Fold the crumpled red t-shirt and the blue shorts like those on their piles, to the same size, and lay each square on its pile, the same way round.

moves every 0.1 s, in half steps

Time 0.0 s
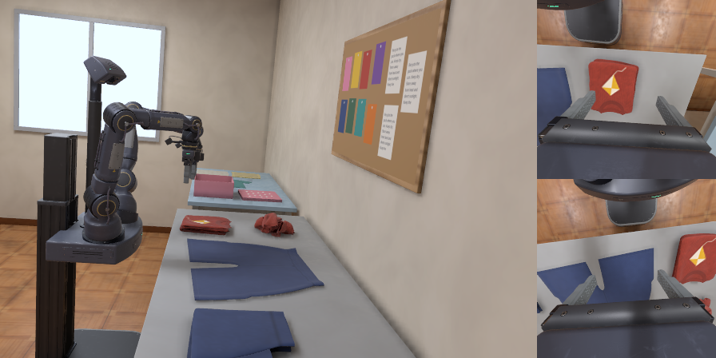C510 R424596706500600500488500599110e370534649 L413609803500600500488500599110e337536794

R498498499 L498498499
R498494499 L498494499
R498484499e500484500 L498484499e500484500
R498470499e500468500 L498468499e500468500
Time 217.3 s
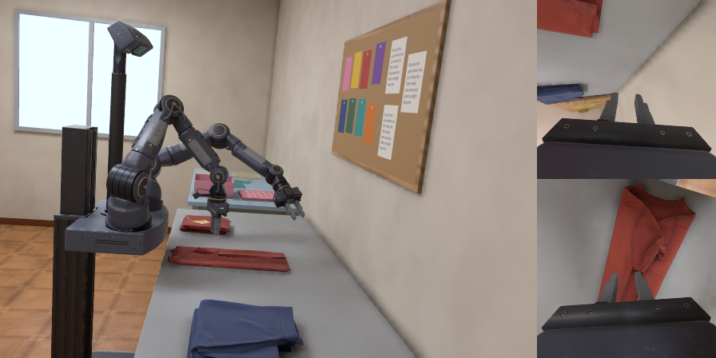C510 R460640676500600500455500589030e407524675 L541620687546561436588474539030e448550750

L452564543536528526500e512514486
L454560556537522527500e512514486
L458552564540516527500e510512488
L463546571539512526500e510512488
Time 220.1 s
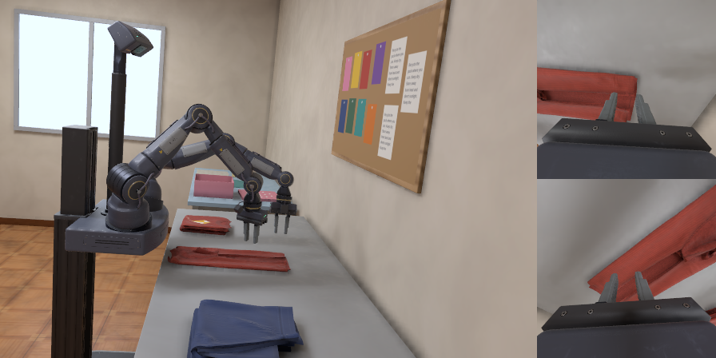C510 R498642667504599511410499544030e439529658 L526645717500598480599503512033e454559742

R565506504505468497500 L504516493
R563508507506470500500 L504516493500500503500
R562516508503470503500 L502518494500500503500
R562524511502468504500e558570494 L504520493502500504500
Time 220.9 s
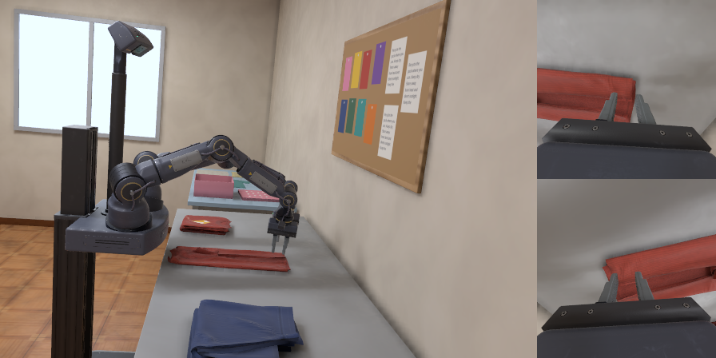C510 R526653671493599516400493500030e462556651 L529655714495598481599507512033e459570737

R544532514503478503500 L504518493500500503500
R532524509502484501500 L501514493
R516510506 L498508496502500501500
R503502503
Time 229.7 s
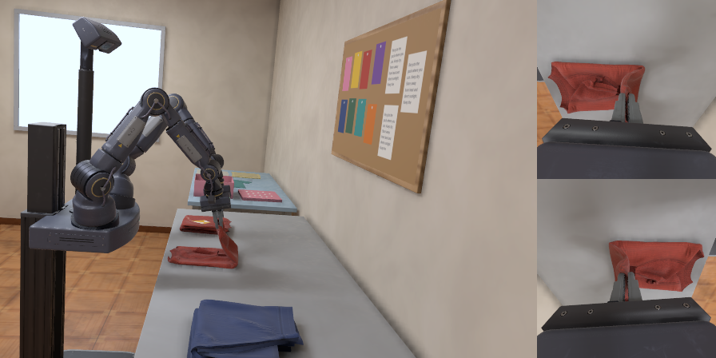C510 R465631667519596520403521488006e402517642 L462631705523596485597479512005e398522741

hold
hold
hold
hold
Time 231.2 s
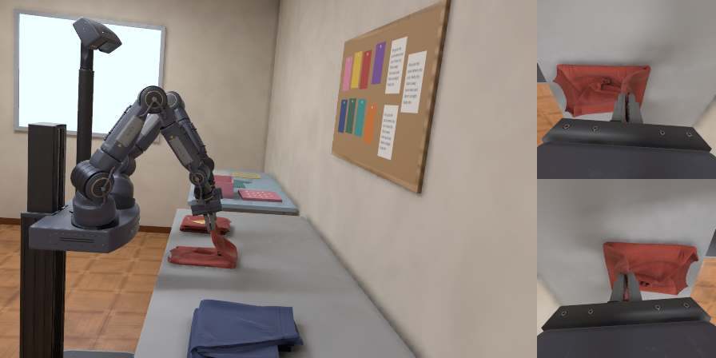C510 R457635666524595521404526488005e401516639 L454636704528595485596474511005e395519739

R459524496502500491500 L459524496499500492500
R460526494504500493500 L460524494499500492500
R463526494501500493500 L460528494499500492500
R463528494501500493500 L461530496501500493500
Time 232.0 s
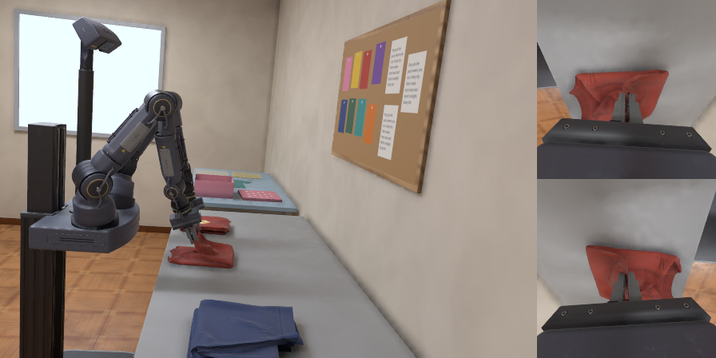C510 R442648664534591523408537489005e409519632 L438648703538591485592463511005e398518712

R467536498501500493500e550536485 L467536495501500493500
R467536498501500493500e552542489 L467538498501500493500
R470536498502500494500e545542500 L473536498501500493500
R474532499502498494500e537540509 L476532497502500494500
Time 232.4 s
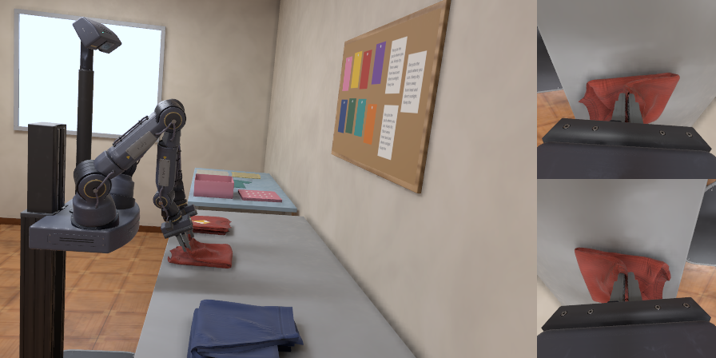C510 R436656664538589524410542490005e419527630 L433656702543589486590458511005e404526696

R480526499e530536508 L480526499501500496500
R484520500500500497500e525530508 L484520500501500496500
R492512501e513518506 L492512501
L496504499
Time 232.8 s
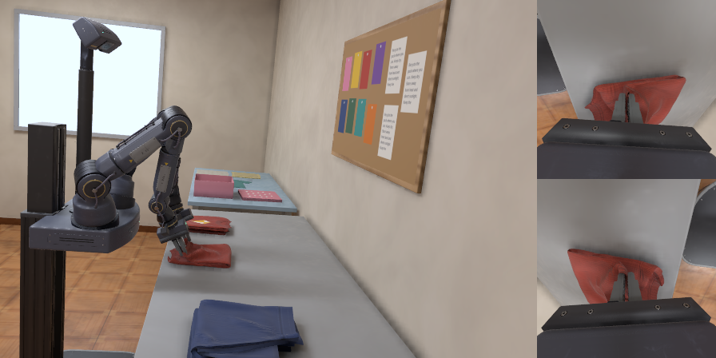C510 R434660664540589524410543489005e424533632 L430660702545588486589456511004e407533689

hold
hold
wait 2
R500498500
R500500500 L500498500
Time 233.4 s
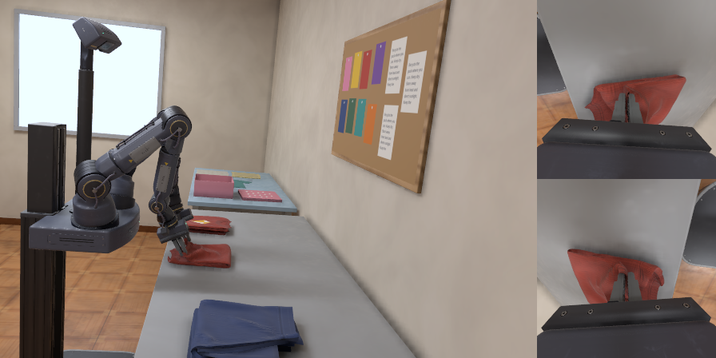C510 R434660664540589524410543489005e424533632 L430660702545588486589457511004e407533689

R500500500
L499500502
L499500502
hold
hold
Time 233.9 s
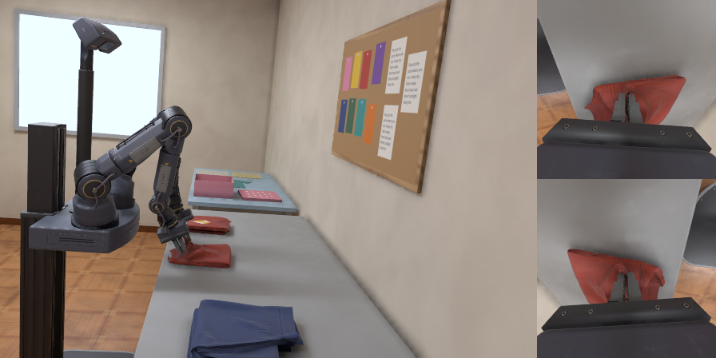C510 R434660664540589524410543489005e424533632 L430660702545588486589457511004e407533689

R494502500 L496502499
R490504499 L493506499
R487508499500500497500 L490508499
R486508498 L489508498
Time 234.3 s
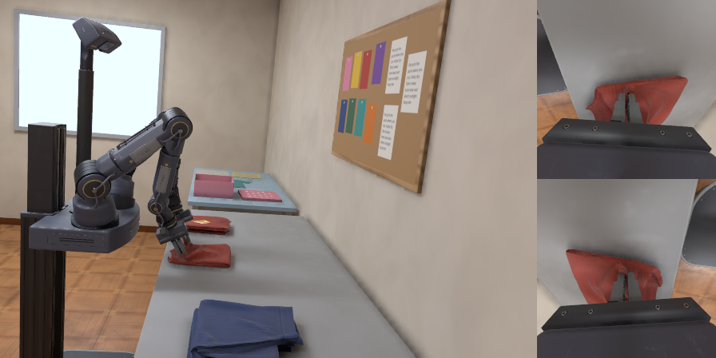C510 R433661664540588524411544490005e425535633 L429661702545588486589457511005e408535688

R486508498 L489510498
R489506498 L490510499
R491506498 L493506499
R494502500
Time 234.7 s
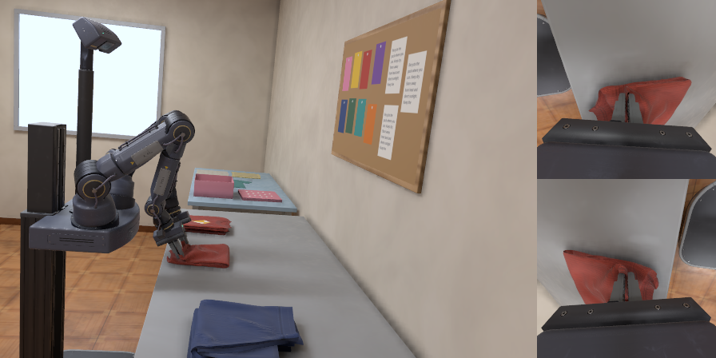C510 R430663663541588524411544489005e427537634 L428663702545588486589457511005e410537686

hold
hold
hold
hold
R497498500500500500504 L494498500500500500510
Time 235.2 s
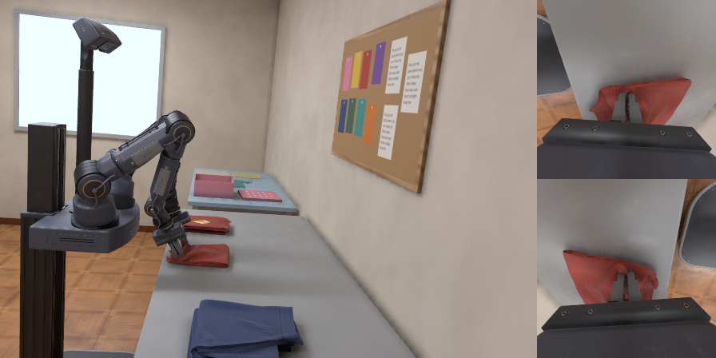C510 R430663664541588524411544489005e427537634 L428663702545588486589457511005e410537686

R496496499500500503513 L492496501499500502514
R493496499 L492494501
R494496498500500503522 L493494499500500503524
R494496500500500503500 L491494498500500503500
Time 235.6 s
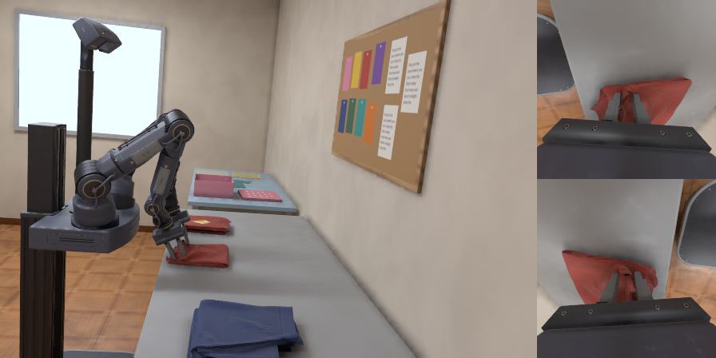C510 R429662663539589524410542489028e426536634 L426662702543589486590458511028e409536687

R496496499499500504500 L491494498
L494496500499500502500
R497498500 L496498502
R490500499499500504500 L492502501499500507500
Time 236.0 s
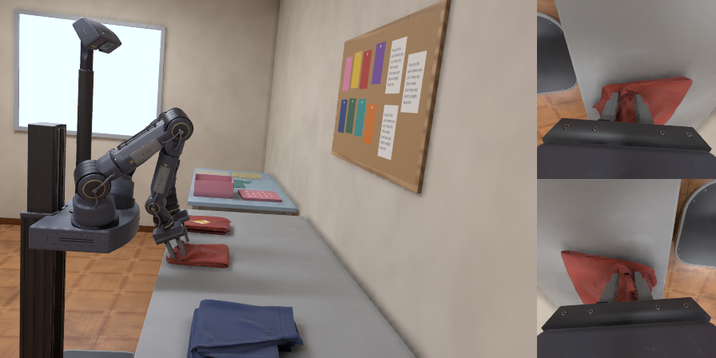C510 R429662663537590524409540489028e425535633 L425662702542590485591460511029e408535688

R483502498499500510500 L483504498498500511500
R476502497498500517500 L474502496498500517500
R469504497497500521500 L467504495497500521500
R459502496496500526500 L460502494496500526500
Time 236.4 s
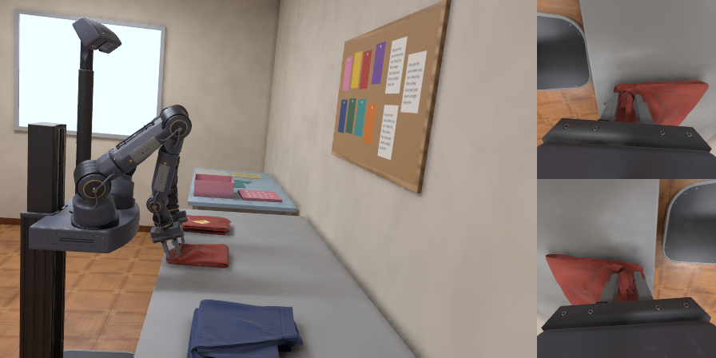C510 R423663663525594522405528489028e424533633 L420663701529594484595472512029e408531695

R454500495496500529500 L456500496498500527500
R466492497496500523500 L466492497496500523500
R484486497497500516503 L483484498497500516503
R497470500499500510500 L497470500499500510500
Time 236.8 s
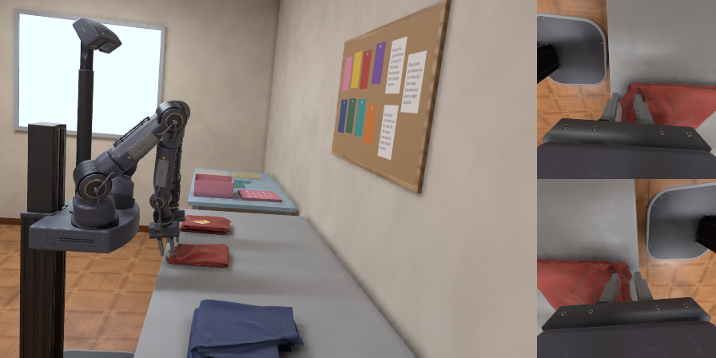C510 R418661662510597520402513488029e419528634 L414661700515597482598487512030e407526708

R503460500499500507504 L504460498499502507504
R507456501500500506500 L508456499499500507500
R511460502499500504500 L510460504
R514464502499500504500 L513466503500500503500
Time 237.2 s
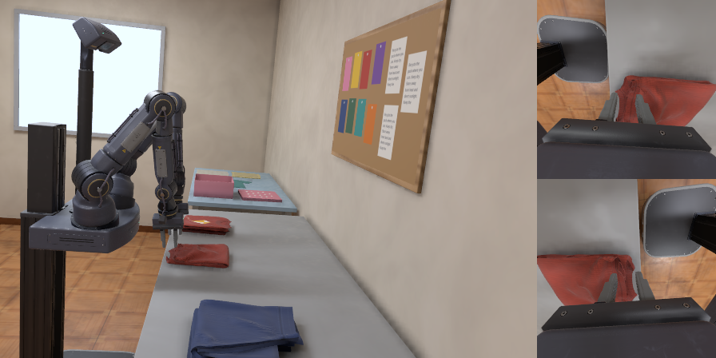C510 R420652662507598520401509488032e409519635 L417652701511598482599491512033e399520726

R514470502499500504504 L514470502500502503504
R517474502 L519472503499500504500
R520474501500500503500 L521474503
R523474501500498503500 L521476503499500504500
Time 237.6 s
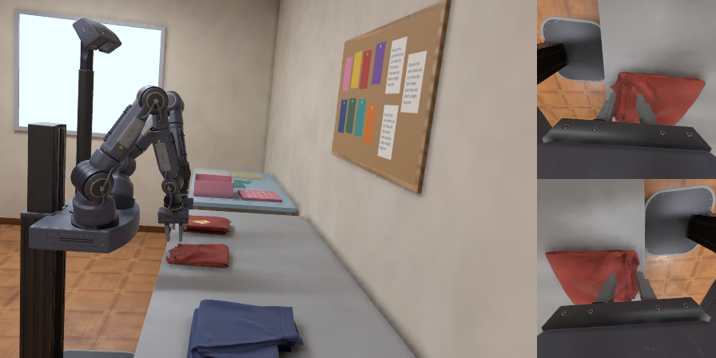C510 R424646663504598520401506488036e402515636 L421647701509598482599493512037e395519739

R527476499500500503504 L524476503500500503503
R530478502500500503500e485494514 L529476504500500503500
R531478501499500504500e488498516 L531478503499500502500
R533480502 L533480505497500503500
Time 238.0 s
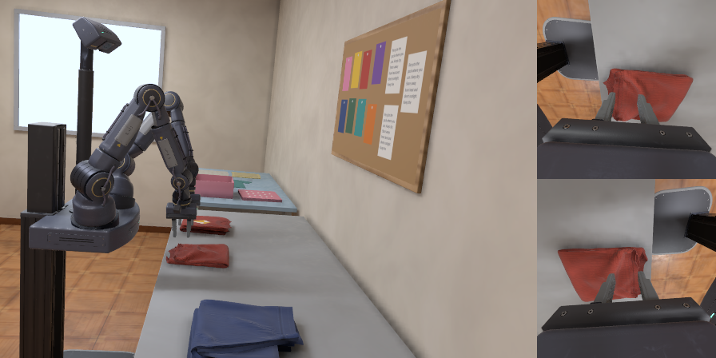C510 R431642663501598519401504488040e399514638 L427642702506598481599496512040e393520745

R536482502499500502503 L534482506499500504504
R538484502500500503500 L539484507
R541484501500500503500 L542486507500500503500
R541488501500500503500 L539488507
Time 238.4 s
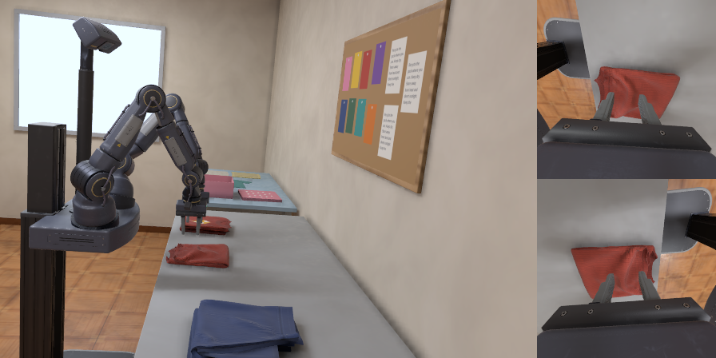C510 R440639664499598519401502488043e400515639 L436639704504598481599499512044e394522748

R538490502499500502503 L534490506500500503503
R528494501499500502500 L529492504
R521496500 L523494504
R511498499 L511498502
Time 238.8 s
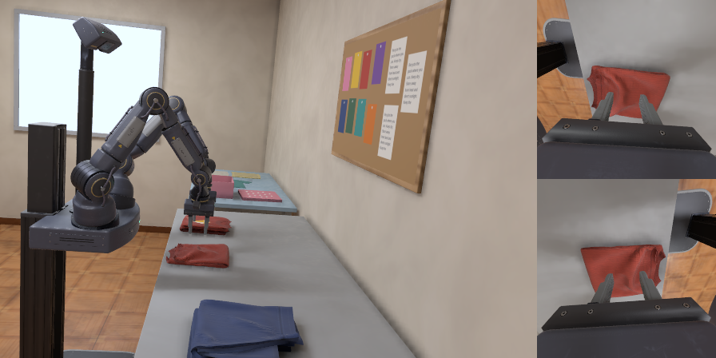C510 R446638664498598519401500488046e402516640 L442638705503598481599500512047e396524749

L503500500
hold
hold
R519498503500500503500 L518500500500500503500
R540500506499500504497 L541500501499500504497
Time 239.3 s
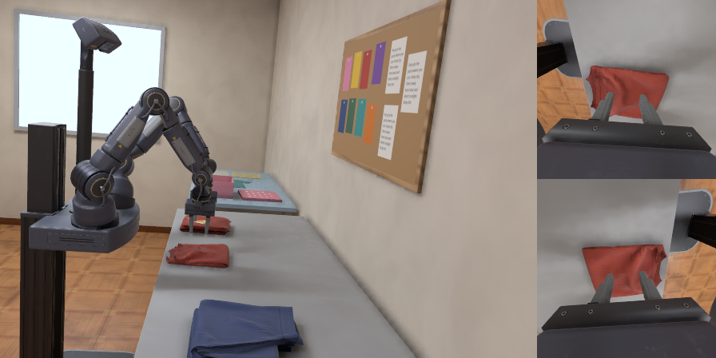C510 R447637664498598519401500488046e403517640 L443638705502598481599500512047e397525749

R562506508499500507500e538534523 L561506503499500507500
R570512511499500507500 L570510502499500507500
R573518510498500509500 L572518502501500508500
R569524509498500509496 L572524502499500510496
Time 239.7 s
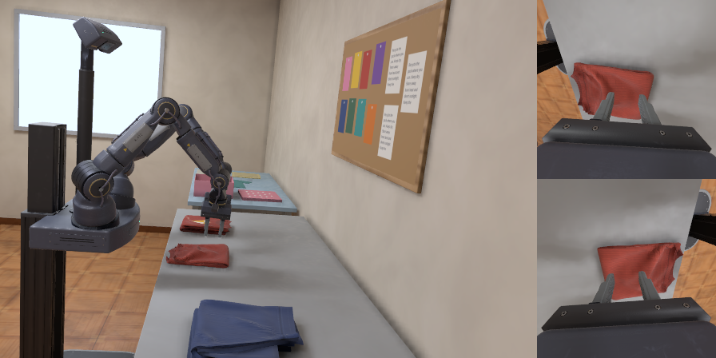C510 R462640666492598517401494488043e413526645 L458640706496598480599506512044e407534749

R562532508499500510500 L565532501501500511500
R550536506499500510500 L551536502499500510500
R536540505496500510500 L534540500499500510500
R524542503496500510496 L524544500501500508496
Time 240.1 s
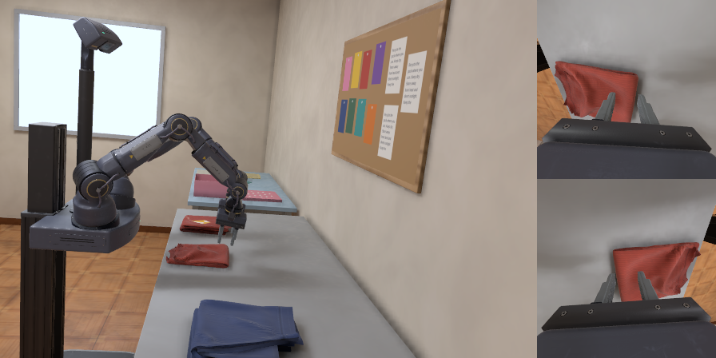C510 R473648668484597516402485488040e424539647 L469648706488597480598515511040e418547746

R511544502499500507500e529552512 L511544499502500507500
R503542500 L503540500500500506500
R497538500500500503500 L497536500
R496530499 L496530499
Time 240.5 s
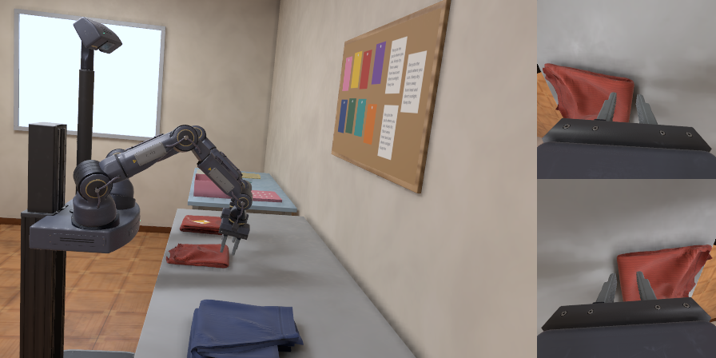C510 R475657668479597515403481488036e429548649 L471657706483597480597519511036e422555744

R496518499500500500500 L496518499
R497506497 L496506499
hold
R498498499
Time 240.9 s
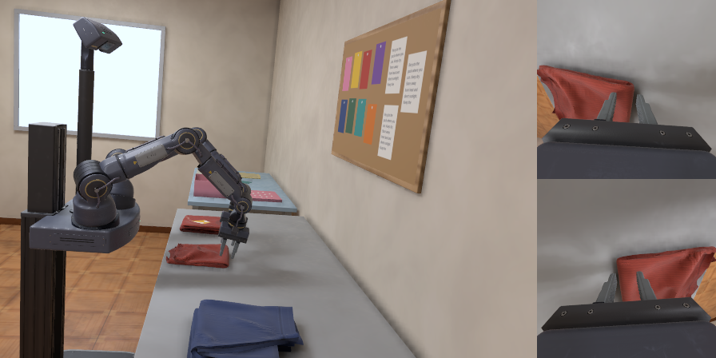C510 R474659668479597515403481488036e429549649 L471660706483597480597519511036e423556744

R498500499 L498500499
R498510499 L498510499
R498520499 L498520499
R498526499 L498526499
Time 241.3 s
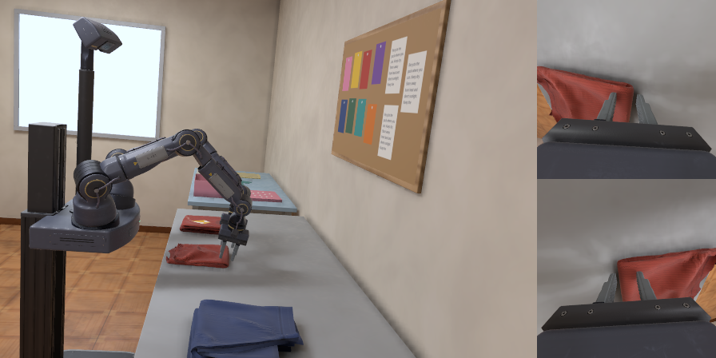C510 R474663668479597515403481488036e430551649 L471663706483597480597519511036e423558744

R498526499 L496526499
R497526500 L496526499
R497524500 L496524499
R498514499 L497514500
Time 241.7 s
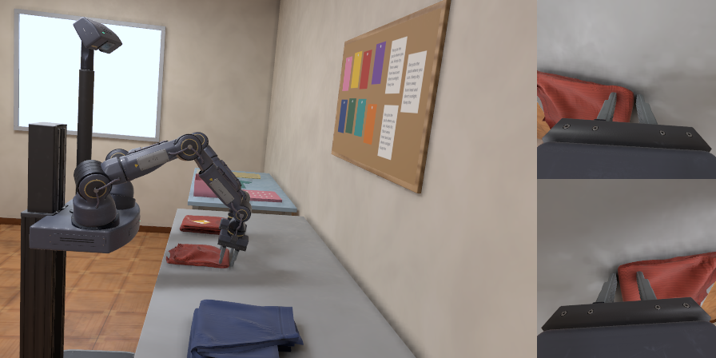C510 R474668668479597515403481488036e432555649 L470668706483597480597519511036e425561744

hold
hold
hold
R496500499500500500494 L496500499500500500494
R493500499500500500488 L493500499500500500488
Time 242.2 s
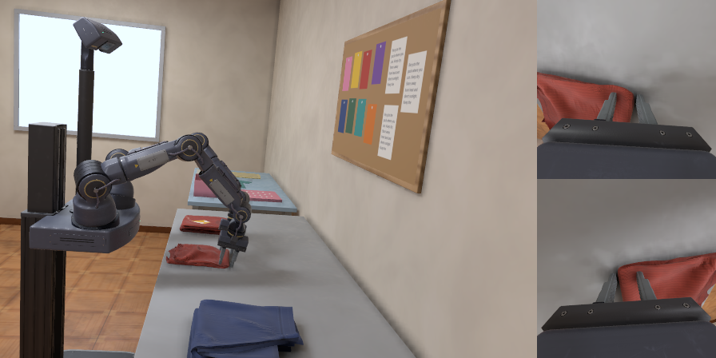C510 R474668668479597515403481488036e432555649 L470668706483597480597519511036e425561744

R493500499 L493500499
R493498499500500500483 L493500499501500498487
R493500499 L491500498
R491502498501500498493 L491502498500500500493
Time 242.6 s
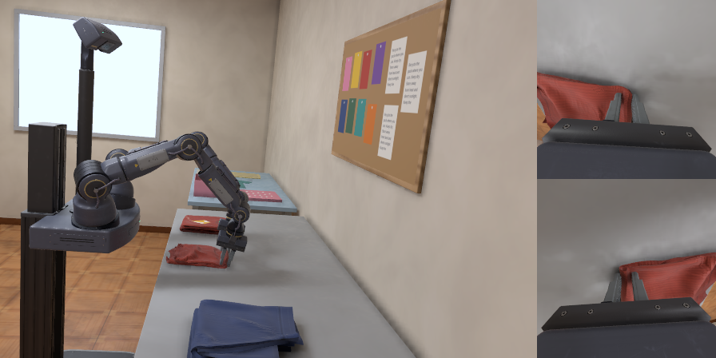C510 R473668668479597515403481488014e432554649 L469668706484597481598519512013e425560744

R491502498 L491502498
R491502498500500500494 L491502498500500500494
R491502498499500502494 L491502498500500500494
R491502498 L493504499
